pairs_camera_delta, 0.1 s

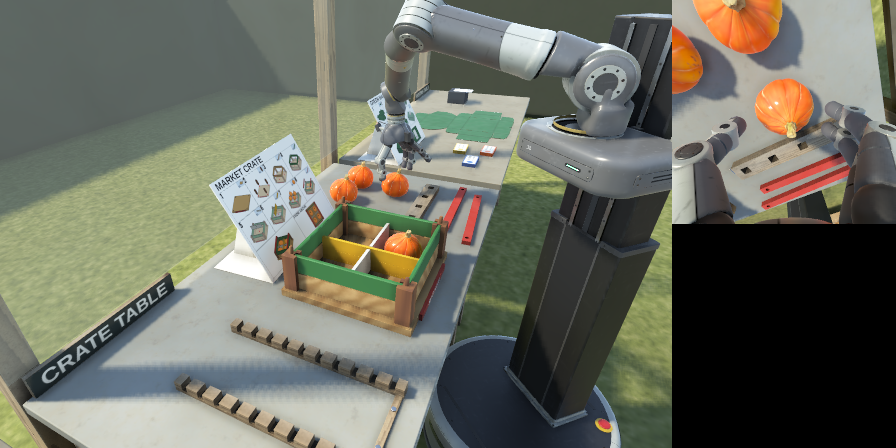R 217 -194 1452, 9 85 52, 83 -35 44, 104, tips 0 -64 176, 30 62 178, 0 63 178, -30 125 157. Base. Camera 677, -2 -86 -51

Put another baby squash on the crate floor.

position x=+0 y=+28 z=+17 rotation rx=-0.2 ry=-0.1 rz=+0.2 thumb thumb_x=+0 thumb_y=+0 thumb_z=+0 index index_x=+0 index_y=-1 index_z=+0 middle middle_x=+0 middle_y=-1 middle_z=+0 ring ring_x=+0 ring_y=-1 ring_z=+0 | base forward=+0 left=+0 turn_left=+0.0
